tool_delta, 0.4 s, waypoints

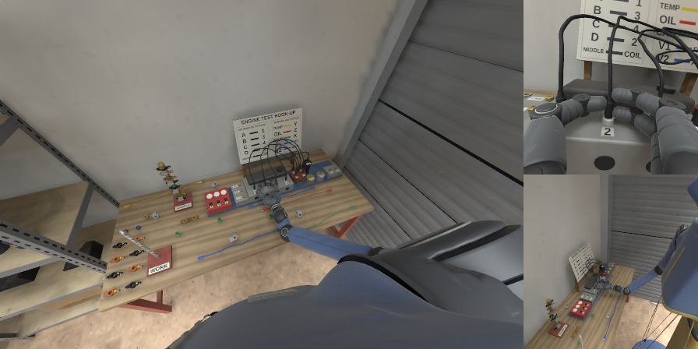R 19 898 711, -33 0 94, 94 -5 33, 7, tips 0 -17 158, 15 11 160, -15 13 160. Base. Camera 1011, 0 75 66, 100 0 0

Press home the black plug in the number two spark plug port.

R492499500500500500493t500514492i500488493m500488494 B500500500
